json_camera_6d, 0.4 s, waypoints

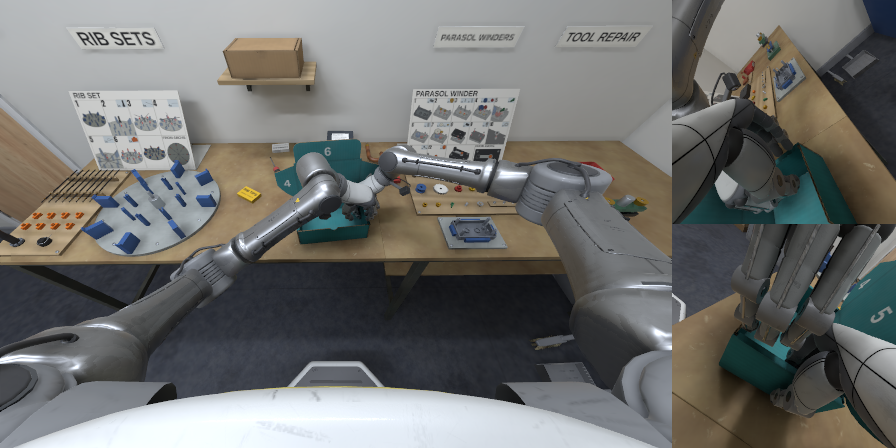R 90 -36 789, 4 62 79, -100 10 -2, 5, tips 16 37 134, 25 58 135, 7 58 136, -11 59 131. L 72 -23 688, 5 46 88, -99 16 -3, 34, tips 14 -25 134, 25 -75 136, 6 -76 135, -11 -76 131. Base. Head 0 52. Camera 622, 0 -62 -79
{"right": {"position": [0.090, -0.036, 0.789], "rotation": [0.090, 0.780, -0.619, -0.995, 0.097, -0.022], "gripper": 0.005, "thumb": [0.016, 0.037, 0.134], "index": [0.025, 0.058, 0.135], "middle": [0.007, 0.058, 0.136], "ring": [-0.011, 0.059, 0.131]}, "left": {"position": [0.072, -0.023, 0.688], "rotation": [0.159, 0.871, -0.465, -0.986, 0.163, -0.030], "gripper": 0.034, "thumb": [0.014, -0.025, 0.134], "index": [0.025, -0.075, 0.136], "middle": [0.006, -0.076, 0.135], "ring": [-0.011, -0.076, 0.131]}, "base": [0.000, 0.000, 0.000], "head": [0.001, 0.900]}

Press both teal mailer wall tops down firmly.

{"right": {"position": [0.090, -0.036, 0.789], "rotation": [0.089, 0.780, -0.619, -0.995, 0.096, -0.022], "gripper": 0.000, "thumb": [0.021, 0.078, 0.113], "index": [0.020, 0.037, 0.124], "middle": [0.006, 0.045, 0.130], "ring": [-0.011, 0.051, 0.129]}, "left": {"position": [0.071, -0.024, 0.689], "rotation": [0.159, 0.871, -0.465, -0.986, 0.163, -0.030], "gripper": 0.034, "thumb": [0.014, -0.026, 0.134], "index": [0.025, -0.075, 0.135], "middle": [0.006, -0.076, 0.135], "ring": [-0.011, -0.075, 0.130]}, "base": [0.000, 0.000, 0.000], "head": [0.001, 0.900]}
